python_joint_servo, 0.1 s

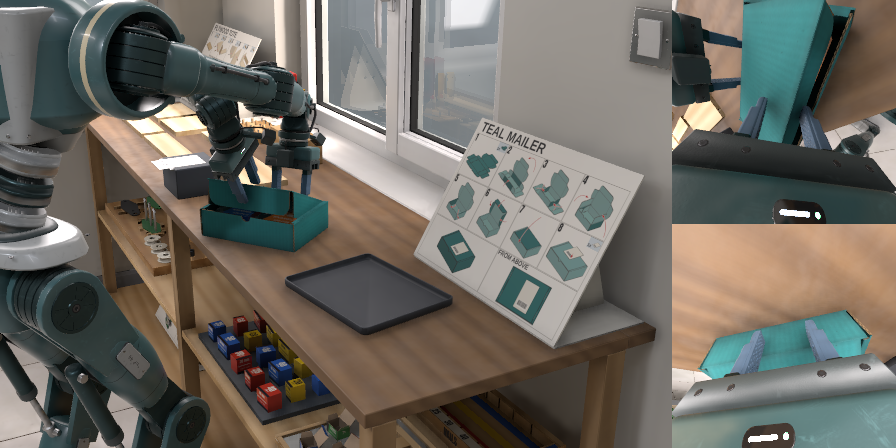R joints 72 5 -93 37 87 -83 22, 555 -107 46, -19 -4 -98, 17 -99 1, 58. L joints 90 -12 -117 88 65 -74 29, 417 -109 113, 45 6 -89, -88 -15 -45, 46. Torso joints 395. Base. Camera -821 -1225 669, 76 55 -36, 58 -81 -1
right.servo_j([1.252, 0.091, -1.623, 0.638, 1.513, -1.452, 0.391])
right.gripper.move(0.058)
left.servo_j([1.577, -0.214, -2.037, 1.531, 1.132, -1.286, 0.505])
left.gripper.move(0.046)
torso.move(0.395)
base.move(0.000, 0.000, 0.000)

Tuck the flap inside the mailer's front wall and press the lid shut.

right.servo_j([1.251, 0.092, -1.623, 0.638, 1.515, -1.455, 0.393])
left.servo_j([1.575, -0.217, -2.041, 1.527, 1.124, -1.285, 0.510])
